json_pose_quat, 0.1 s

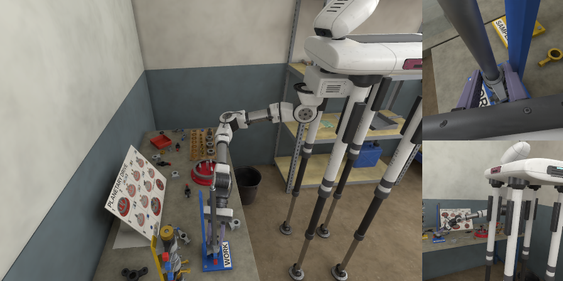R 636 496 92, 8 80 -59, 100 -10 0, 34. Base. Camera 590 980 845, 8 -84 -54, -100 -7 -3
{"arm": {"position": [0.636, 0.496, 0.092], "rotation": [0.304, -0.660, -0.599, -0.336], "gripper": 0.034}, "base": [0.000, 0.000, 0.000]}

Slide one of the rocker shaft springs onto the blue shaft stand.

{"arm": {"position": [0.635, 0.494, 0.106]}}
